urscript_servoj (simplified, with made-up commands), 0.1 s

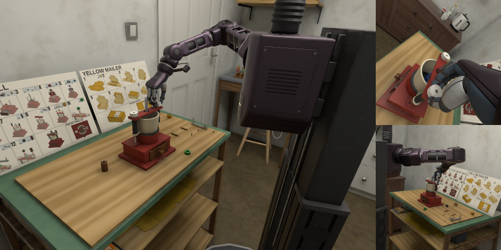R joints 117 68 -130 118 107 -38 -25, 424 -190 220, 0 -1 -100, 46 89 0, 19, tips 12 22 104, 20 53 106, 5 55 105, -8 34 48, -18 34 44. Torso joints 719. Base. Camera 150 594 523, 17 -89 -43, -98 -21 5
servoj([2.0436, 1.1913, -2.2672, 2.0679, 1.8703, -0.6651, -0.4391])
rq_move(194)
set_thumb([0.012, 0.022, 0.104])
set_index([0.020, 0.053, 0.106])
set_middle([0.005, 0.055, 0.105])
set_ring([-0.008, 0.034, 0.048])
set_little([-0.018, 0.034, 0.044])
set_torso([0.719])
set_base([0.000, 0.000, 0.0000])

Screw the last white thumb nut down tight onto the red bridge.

servoj([2.0359, 1.2396, -2.2380, 2.2176, 1.3511, -0.6849, 0.3281])
rq_move(242)
set_thumb([0.014, 0.034, 0.101])
set_index([0.019, 0.044, 0.103])
set_middle([0.005, 0.048, 0.103])
set_little([-0.018, 0.034, 0.043])
set_torso([0.718])
set_base([0.000, 0.000, -0.0004])
